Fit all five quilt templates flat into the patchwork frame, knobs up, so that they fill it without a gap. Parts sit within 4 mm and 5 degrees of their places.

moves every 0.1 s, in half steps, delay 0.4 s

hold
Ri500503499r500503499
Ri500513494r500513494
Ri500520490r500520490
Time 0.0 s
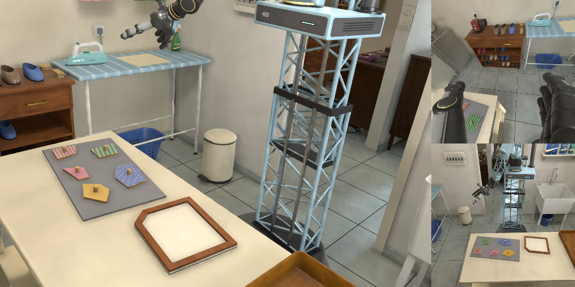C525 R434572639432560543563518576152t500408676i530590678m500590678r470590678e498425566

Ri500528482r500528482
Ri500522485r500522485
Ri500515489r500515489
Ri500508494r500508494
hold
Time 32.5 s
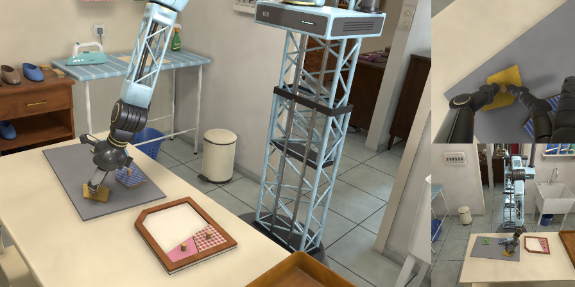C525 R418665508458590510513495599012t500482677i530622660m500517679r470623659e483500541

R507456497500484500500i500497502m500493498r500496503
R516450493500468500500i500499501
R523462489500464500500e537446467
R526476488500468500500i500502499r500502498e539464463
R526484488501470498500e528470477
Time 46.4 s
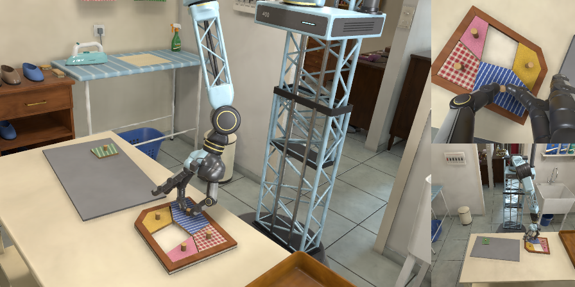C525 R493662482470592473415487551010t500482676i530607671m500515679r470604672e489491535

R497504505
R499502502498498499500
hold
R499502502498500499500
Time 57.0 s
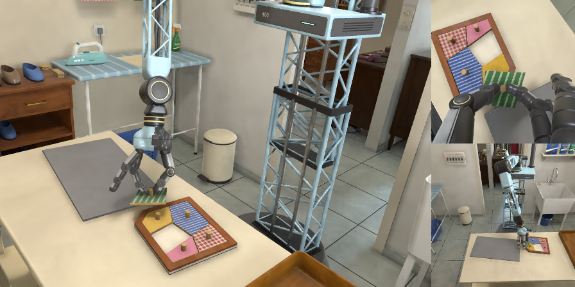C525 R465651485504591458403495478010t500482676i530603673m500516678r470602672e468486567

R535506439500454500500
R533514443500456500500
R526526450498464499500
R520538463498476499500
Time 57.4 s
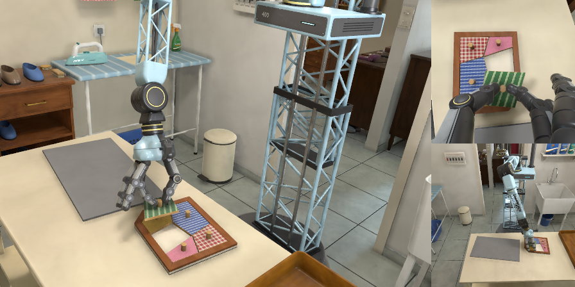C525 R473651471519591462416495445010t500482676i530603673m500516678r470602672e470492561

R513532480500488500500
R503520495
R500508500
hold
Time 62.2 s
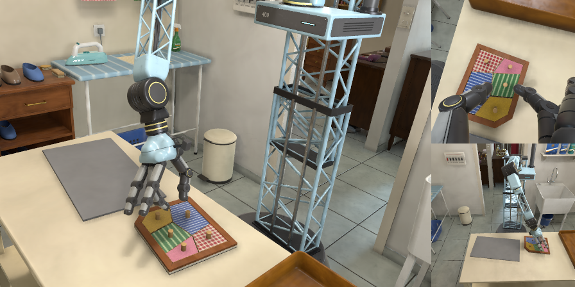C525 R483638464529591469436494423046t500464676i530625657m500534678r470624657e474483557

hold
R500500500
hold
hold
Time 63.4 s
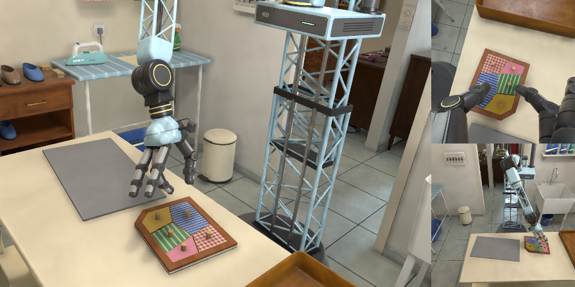C525 R485632467529591470437495423049t500462676i530624657m500535678r470624657e474478559

hold
hold
hold
hold
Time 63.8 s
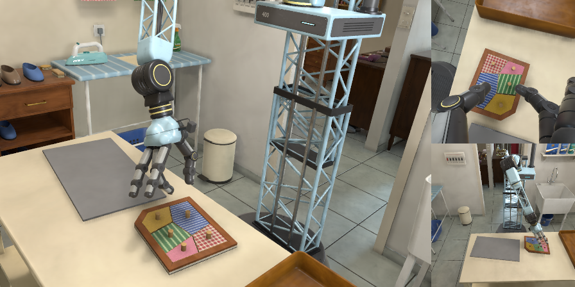C525 R485632467529591470437495423049t500462676i530624657m500535678r470624657e474478559

done
